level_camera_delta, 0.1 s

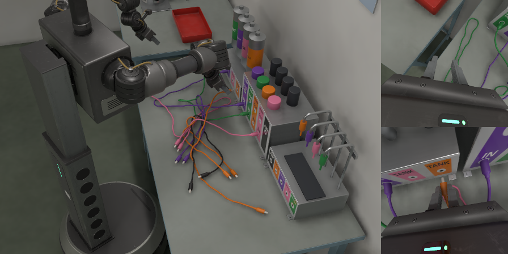R 165 1361 1618, 56 82 13, 24 0 -97, 15. L -185 1262 1886, 45 82 36, 62 0 -78, 34. Base. Camera 1420, 0 70 71, 100 1 0

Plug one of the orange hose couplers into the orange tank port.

R501503500500500500485 L499500500 B500500500
